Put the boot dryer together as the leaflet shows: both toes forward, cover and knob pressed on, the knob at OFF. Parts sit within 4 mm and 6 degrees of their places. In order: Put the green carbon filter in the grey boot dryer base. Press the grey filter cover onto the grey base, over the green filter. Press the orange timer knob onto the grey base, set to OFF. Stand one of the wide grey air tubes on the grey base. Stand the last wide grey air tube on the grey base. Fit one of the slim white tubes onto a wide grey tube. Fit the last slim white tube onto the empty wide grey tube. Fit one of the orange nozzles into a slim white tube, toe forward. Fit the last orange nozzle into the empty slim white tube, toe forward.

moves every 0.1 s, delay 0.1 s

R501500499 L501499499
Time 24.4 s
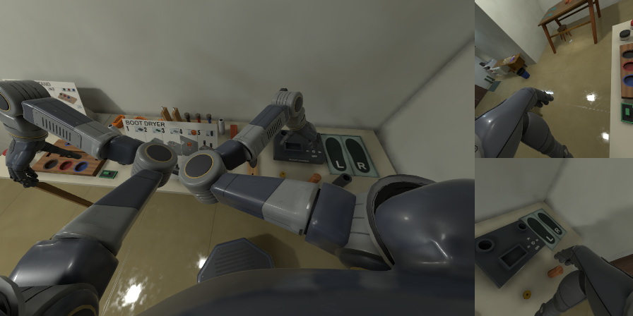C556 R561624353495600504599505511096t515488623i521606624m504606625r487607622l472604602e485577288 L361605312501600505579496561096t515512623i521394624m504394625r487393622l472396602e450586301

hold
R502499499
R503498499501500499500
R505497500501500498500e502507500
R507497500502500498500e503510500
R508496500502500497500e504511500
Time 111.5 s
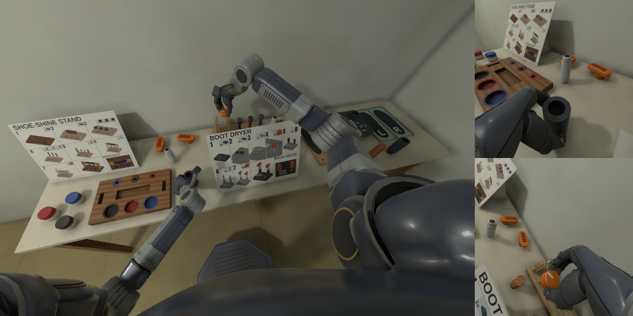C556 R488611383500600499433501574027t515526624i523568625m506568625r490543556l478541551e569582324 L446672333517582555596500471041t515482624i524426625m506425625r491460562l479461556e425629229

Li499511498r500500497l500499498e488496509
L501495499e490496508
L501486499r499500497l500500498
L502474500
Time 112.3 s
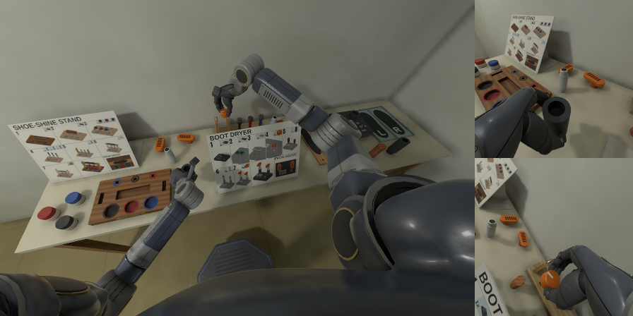C556 R488611383500600499433501574027t515526624i523568625m506568625r490543556l478541551e569582324 L448653335518582555595500470041t515482624i524427625m506426625r490459557l478459552e426629234

L502456516e486491541
L500458525501502500500e480484551
Rt503536486 L499460532501502500500r500498499e482479553
L498464536501502500500e486475551
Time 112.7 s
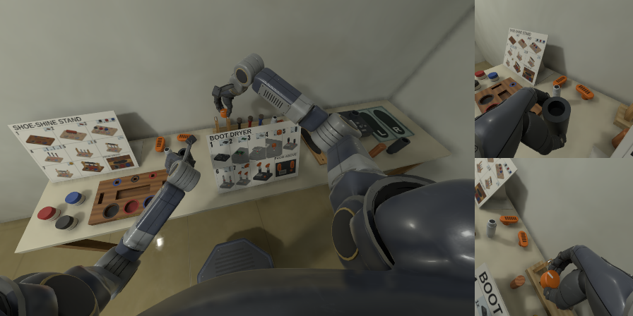C556 R488611383500600499433501574027t515526624i523568625m506568625r490543556l478541551e569582324 L448634344519582554594500467041t515482624i524427625m506426625r490459556l478458551e419623254

L497466538501502500500
L496467538500502500500
L495468538500502500500
L495471534
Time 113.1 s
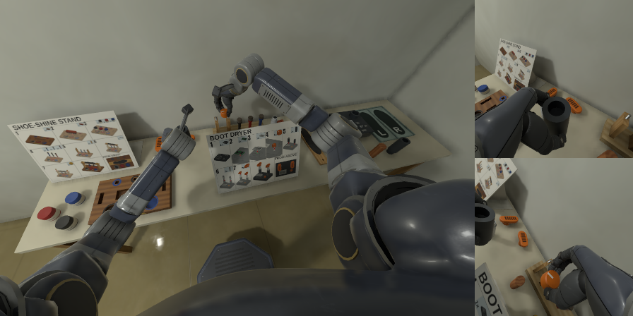C556 R488611383500600499433501574027t514526624i523568625m506568625r490543556l478541551e569582324 L447619361521582553593500464041t515482624i524427625m506426625r490457556l478458551e416612273

L497478526501501500500e498478523
L498485517
L499493507
hold
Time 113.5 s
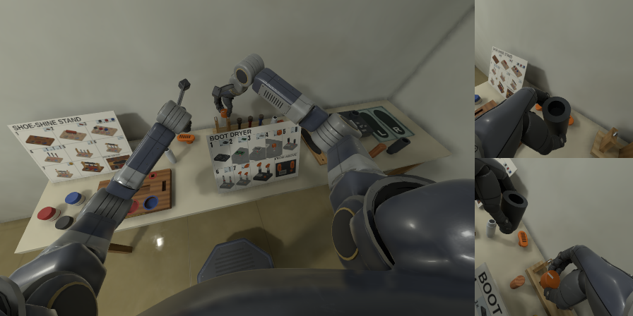C556 R488611383500600499433501574027t514526624i523568625m506568625r490543556l478541551e569582323 L446611371521582553593500463041t515482624i524427625m506426625r490457556l478458551e416605280

hold
hold
L499499499
hold
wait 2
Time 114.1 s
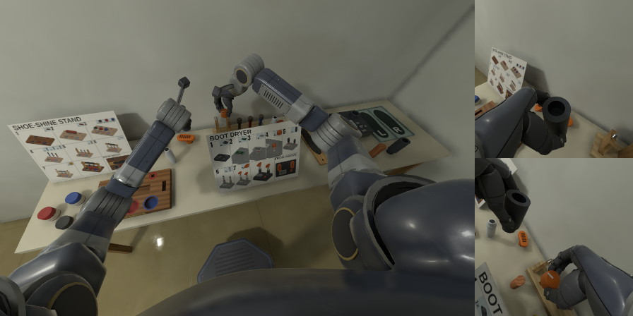C556 R488611383500600499433501574027t514526624i523568625m506568625r490543556l478541551e569582324 L446611372521582553593500463041t515482624i524427625m506426625r490457556l478458551e416605280

B500499500
B500496500
Rt505537485 L500500499 B501491500
B502485500
B502479500
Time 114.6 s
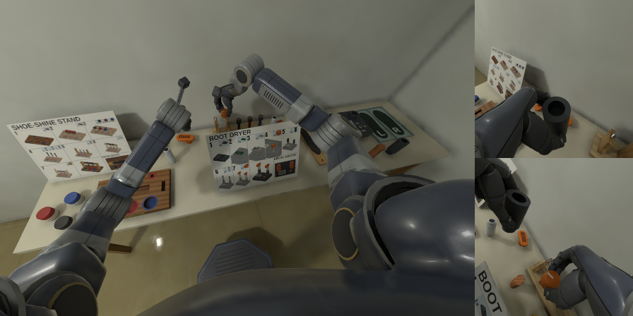C556 R488611383501600500433501574027t514526624i523568625m506568625r490543556l478541551e571582324 L446611372522582554593500463041t515482624i524427625m506426625r490457556l478458551e418605280

B502474500
B502470500
B503465500
B504460500
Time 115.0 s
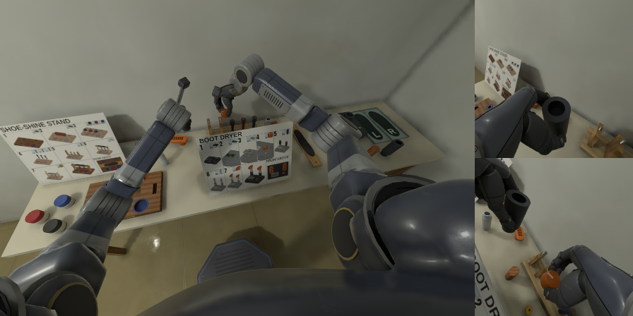C556 R488611383500600499433501574027t514526624i523568625m506568625r490543556l478541551e571582324 L446611372521582554593500463041t515482624i524427625m506426625r490457556l478458551e418605280

L501499499 B504456500
B504452500
B504448499
B505444499
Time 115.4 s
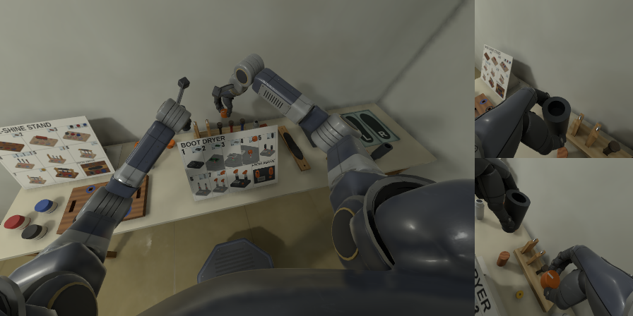C556 R488611383500600499433501574027t514526624i523568625m506568625r490543556l478541551e572582324 L446611372521582554593500463041t515482624i524427625m506426625r490457556l478458551e419605280

B505441500
B506438500
B506436500
B506434500
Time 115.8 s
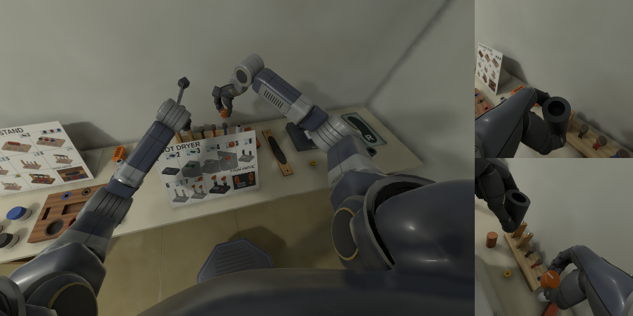C556 R488611383500600499433501574027t514526624i523568625m506568625r490543556l478541551e573582325 L445611372521582554593500463041t515482624i524427625m506426625r490457556l478458551e419605281

B506432500
B506431500
B506431500
B506430500
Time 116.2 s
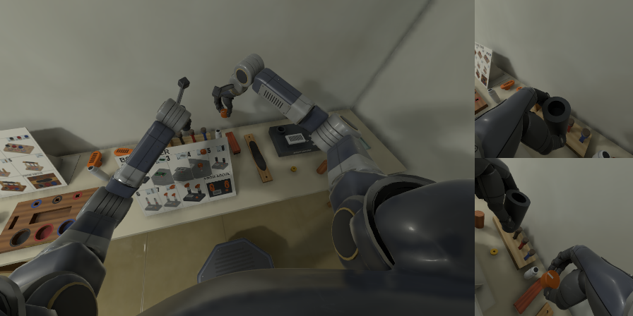C556 R488611383500600499433501574027t514526624i523568625m506568625r490543556l478541551e573582325 L445611372521582554593500463041t515482624i524427625m506426625r490457556l478458551e419605281

B506429500
B506430500
B506431500
B506433499
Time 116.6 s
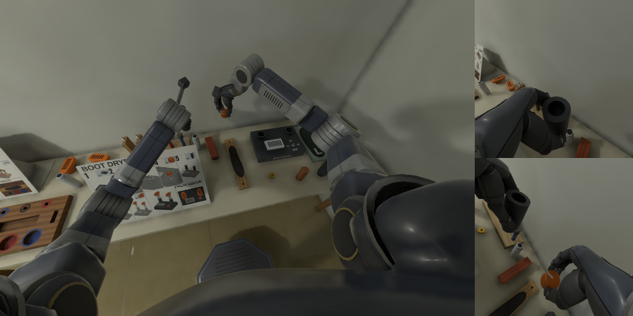C556 R488611383500600499433501574027t514526624i523568625m506568625r490543556l478541551e572582325 L445611372521582553593500463041t515482624i524427625m506426625r490457556l478458551e419605281

B506434499
B505436500
B505438500
B505442500
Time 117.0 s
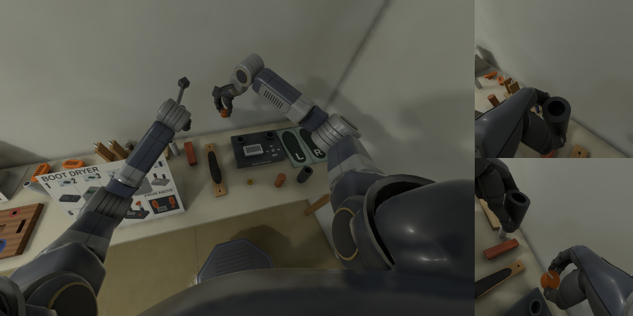C556 R488611383500600499433501574027t514526624i523568625m506568625r490543556l478541551e572582324 L445611371521582553593500463041t515482624i524427625m506426625r490457556l478458551e419605280

B505445500
B505448500
B504452500
B504456500
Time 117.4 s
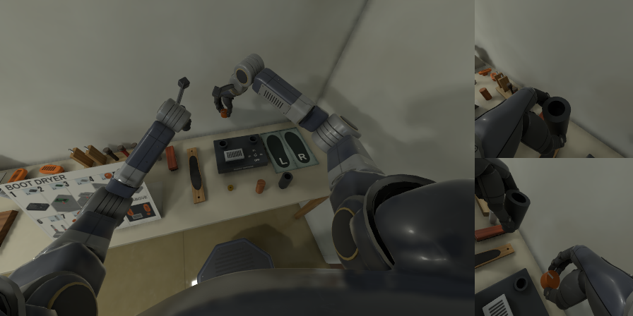C556 R488611383500600499433501574027t514526624i523568625m506568625r490543556l478541551e571582324 L445611372521582553593500463041t515482624i524427625m506426625r490457556l478458551e418605280

B504460500
B503465500
B502470500
B502475500
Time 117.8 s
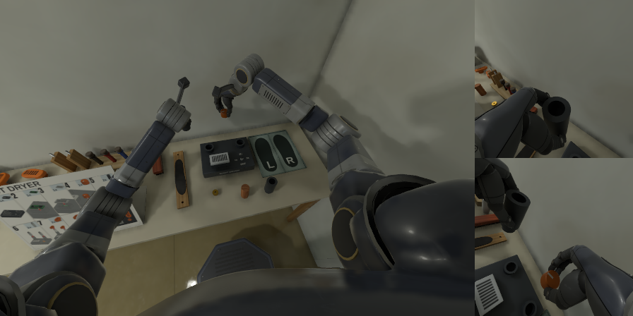C556 R487611383500600499433501574027t514526624i523568625m506568625r490543556l478541551e570582324 L445611371521582553593500463041t515482624i524427625m506426625r490457556l478458551e416605279

B502480500
B502486500
B501491500
hold
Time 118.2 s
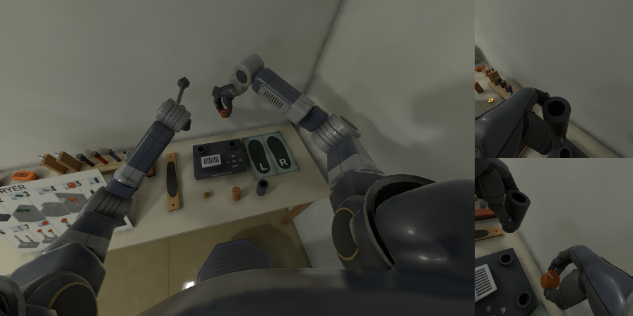C556 R487611383500600499433500574027t514526624i523568625m506568625r490543556l478541551e568582324 L445611371521582553593500463041t515482624i524427625m506426625r490457556l478458551e415605279

hold
hold
hold
hold
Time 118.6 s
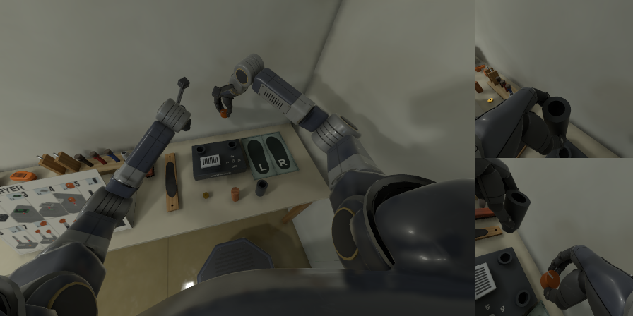C556 R488611383500600499433501574027t514526624i523568625m506568625r490543556l478541551e569582324 L445611372521582554593500463041t515482624i524427625m506426625r490457556l478458551e416605280

hold
R500508506500496500500
R499517513500491500500
R500523513501486500500
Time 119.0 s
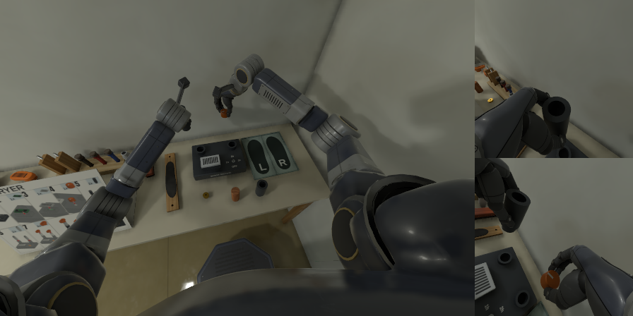C556 R488614385500600499430501571027t514526624i523568625m506568625r490543556l478541551e567583324 L445611372521582554593500463041t515482624i524427625m506426625r490457556l478458551e416605280

R501527510501483501500
R503527503501482501500
R505525495501482501500
R505522489501482500500
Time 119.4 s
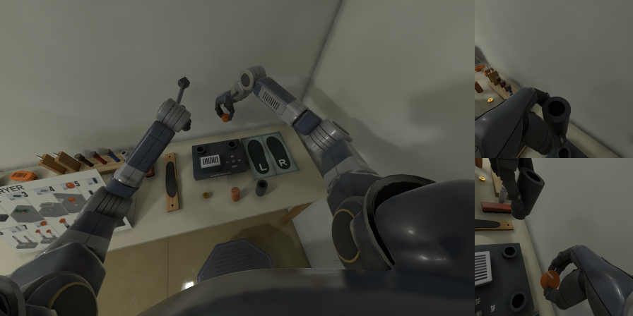C556 R488625388500600500414500551027t514526624i523568625m506568625r490543556l478541551e566588322 L445611372521582553593500463041t515482624i524427625m506426625r490457556l478458551e416605279

R505520486501482500500t506537485
R505518485500482501500
R505517484500482501500e500505498
R505516483500482500500
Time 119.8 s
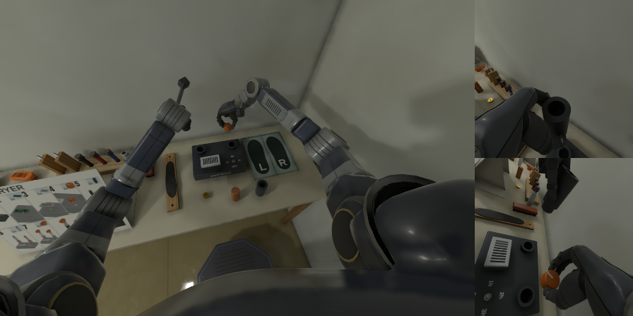C556 R490634383498600500403498526027t515525624i523568625m506567625r490543556l478541551e566593320 L445611372521582554593500463041t515482624i524427625m506426625r490457556l478458551e416605279

R505515482501482500500
R505516482500482501500
R506517482500481501500
R505517481500481500500
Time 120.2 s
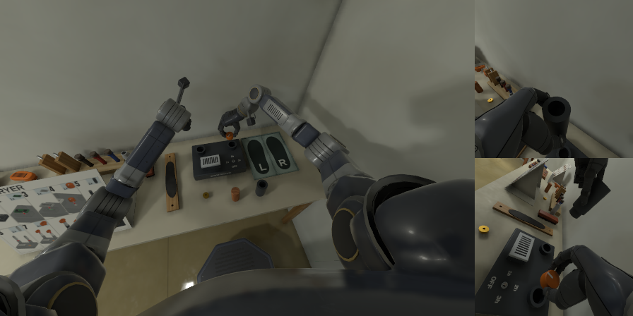C556 R493642375497600500400497498027t515525624i523568625m506567625r490543556l478541551e566596318 L445611372521582554593500463041t515482624i524427625m506426625r490457556l478458551e416605279

R505518480500482500500
R506520479500482500500
R506523479500483500500
R505525480500485500500
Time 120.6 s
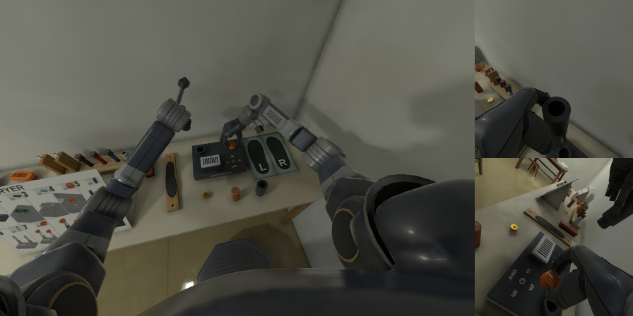C556 R495651367497600500405497470027t515525624i523568625m506567625r490543556l478541551e565599316 L445611372521582553593500463041t515482624i524427625m506426625r490457556l478458551e416605279

R505525484500489500500
R503522490500494500500t503537485e496504498
R502516495e497501500
R501508498
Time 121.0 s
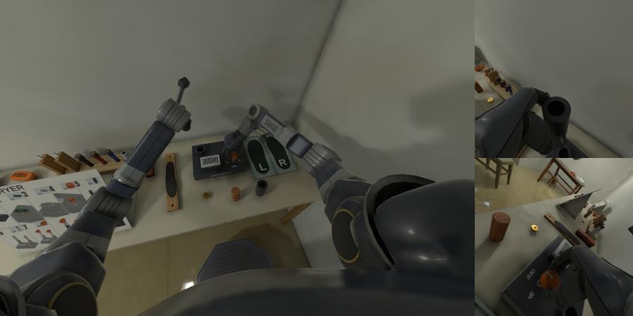C556 R497661361497600499410497457027t515525624i523568625m506567625r490543556l478541551e564602314 L445611372521582554593500463041t515482624i524427625m506426625r490457556l478458551e416605280

hold
hold
hold
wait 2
R499498498
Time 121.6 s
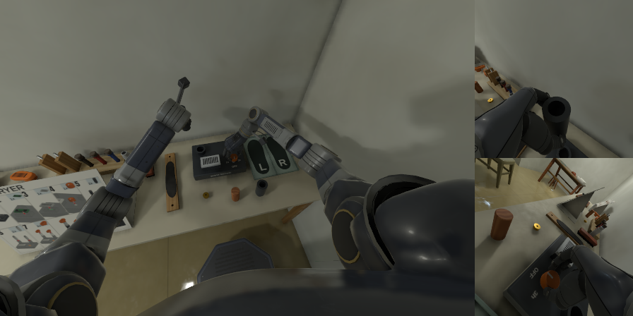C556 R497663361497600499410497457027t515525624i523568625m506567625r490543556l478541551e564602314 L445611372521582554593500463041t515482624i524427625m506426625r490457556l478458551e416605280

hold
hold
R500499499
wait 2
R499501499500499500500
R498504499500498499500
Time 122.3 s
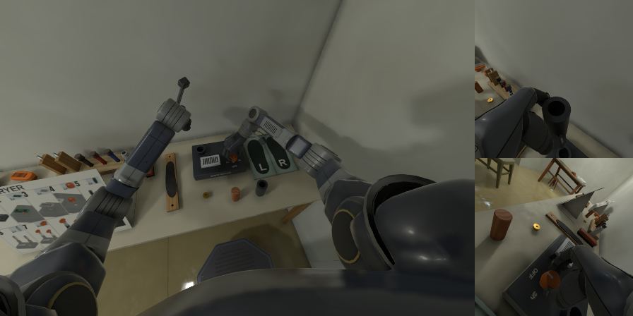C556 R496663361497600499410497457027t515525624i523568625m506567625r490543556l478541551e563602314 L445611372521582554593500463041t515482624i524427625m506426625r490457556l478458551e416605280

R498505498500498498500
R500505498
R500504499
R500505499
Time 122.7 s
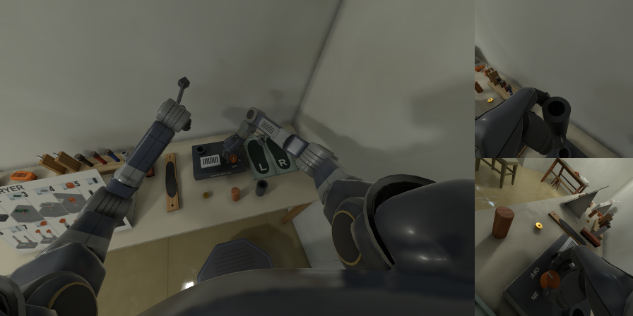C556 R496665361499600499411499455027t515525624i523568625m506567625r490543556l478541551e561602315 L445611372521582554593500463041t515482624i524427625m506426625r490457556l478458551e416605279

R500505498
R500505498
R500504499
R500504499
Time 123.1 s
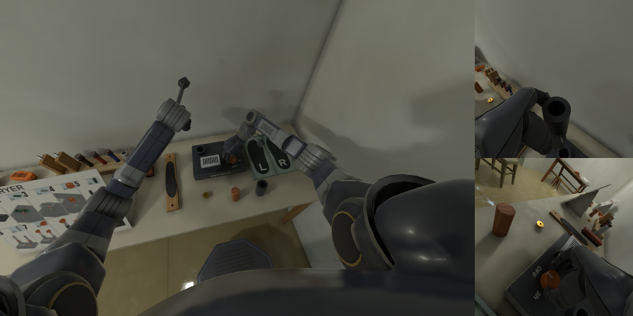C556 R496668361499600499411499455027t515525624i523568625m506567625r490543556l478541551e560602315 L445611372521582554593500463041t515482624i524427625m506426625r490457556l478458551e416605279

hold
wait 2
R500502498t504538484m500481491
R501504498
R501507497t504539483i498480492
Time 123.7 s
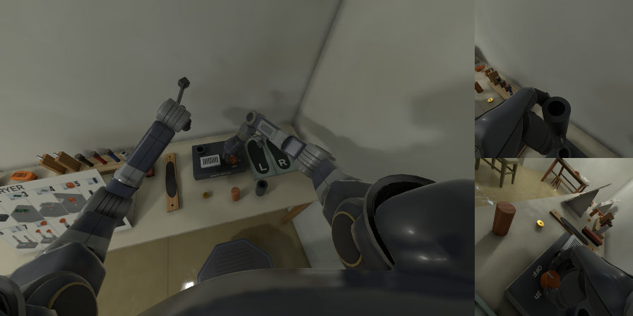C556 R496668361499600499411499455027t514525624i523568625m506567625r490543556l478541551e560602315 L445611372521582554593500463041t515482624i524427625m506426625r490457556l478458551e416605280

R502510496
R502514495499500499500
R503517495t506542481i498483495
R503517495
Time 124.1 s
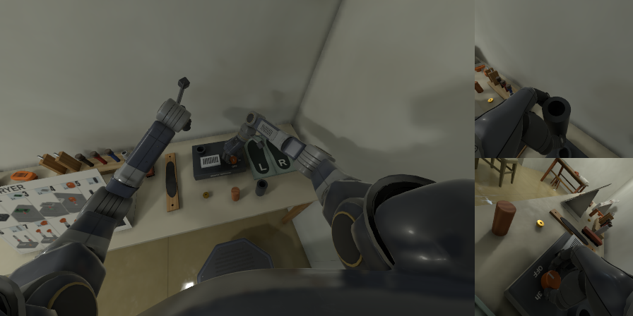C556 R496670362498600499410498456026t513524624i523565623m506566623r490543556l478541551e559603315 L445611372521582554593500463041t515482624i524427625m506426625r490457556l478458551e416605280

R504517494499499498500
R503517494
R503516494
R502510496
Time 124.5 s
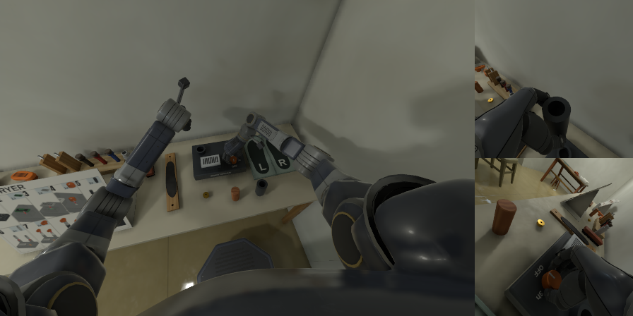C556 R496670362498600500411498455026t513525624i524566624m506567623r490543556l478541551e559603315 L445611372521582554593500463041t515482624i524427625m506426625r490457556l478458551e416605281

R502503498
R501498499500500499500
R500493500501500500500
hold
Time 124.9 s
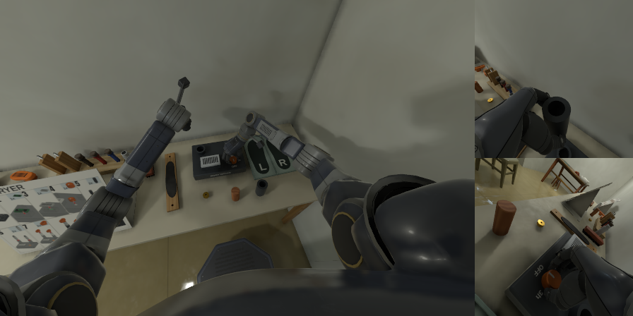C556 R496669361499600499411498455026t513526624i524567625m506568624r490543556l478541551e560603314 L445611372521582553593500463041t515482624i524427625m506426625r490457556l478458551e416605279

R500495500t506540482i497481494m499480492
hold
hold
hold
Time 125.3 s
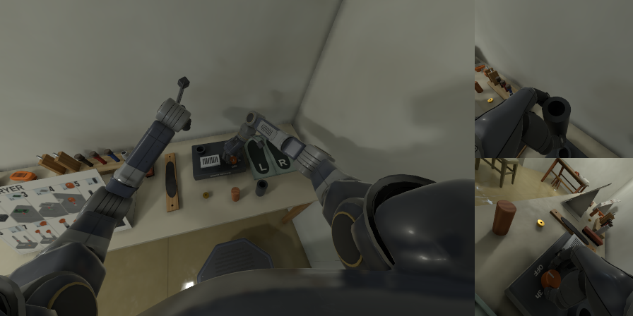C556 R496669361499600499411498455026t514526624i524567625m506568625r490543556l478541551e560603314 L445611371521582554593500463041t515482624i524427625m506426625r490457556l478458551e416605279

R500496499501506500500
R500496499501510500500
R500495499500507500500
R499495499500503500500
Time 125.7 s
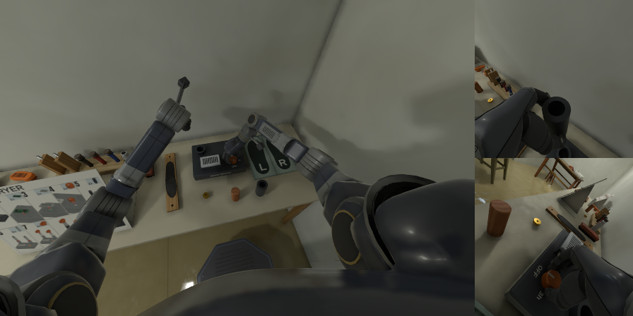C556 R496669361498600499407498463026t512526624i524567625m506568625r490543556l478541551e562605312 L445611371521582553593500463041t515482624i524427625m506426625r490457556l478458551e416605279

R499496499
hold
R500498498
hold
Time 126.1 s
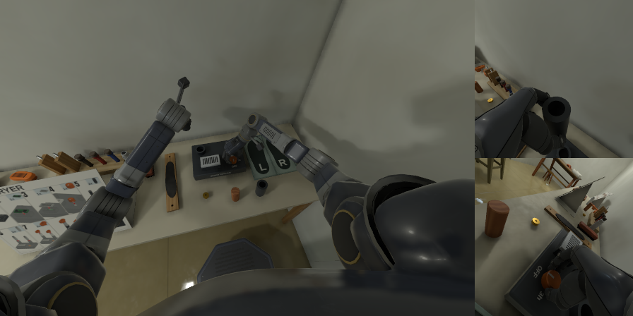C556 R496669361498600499407498464026t512526624i524567625m506568625r490543556l478541551e562605312 L445611371521582553593500463041t515482624i524427625m506426625r490457556l478458551e416605279

hold
hold
R500499498500500500500
hold
hold
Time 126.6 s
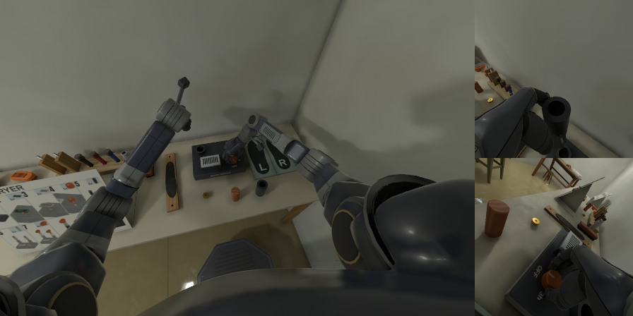C556 R496669361497600499407497464026t512526624i524567625m506568625r490543556l478541551e562605312 L445611371521582553593500463041t515482624i524427625m506426625r490457556l478458551e416605279

hold
R500499499500500500500
Rt509540482m499479491
hold
hold
